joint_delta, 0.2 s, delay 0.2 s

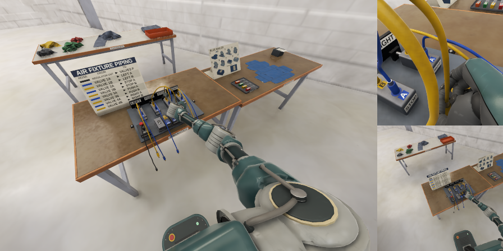R joints 49 17 -49 48 -5 -54 126, 785 -208 938, 61 21 -76, 33 -94 1, 0, tips 19 39 104, 20 48 105, 6 43 68, -10 40 60, -21 39 55. Torso joints 847. Base. Head -23 50. Camera 125 -32 1563, 58 -25 -77, -39 -92 0

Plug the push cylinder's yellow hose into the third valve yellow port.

R501484498455488529512501t503523485i505480484m500500495r500501496l500501497 B500500500 E500499
